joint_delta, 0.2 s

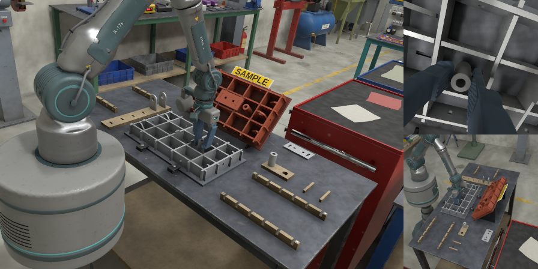R joints 26 34 121 0 24 -12, 440 -202 54, 1 0 -100, 25 97 0, 25. Torso joints 255. Base. Camera -545 -656 692, 80 36 -49, 47 -88 12

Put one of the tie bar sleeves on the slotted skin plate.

R500503500499497500475 B500500500
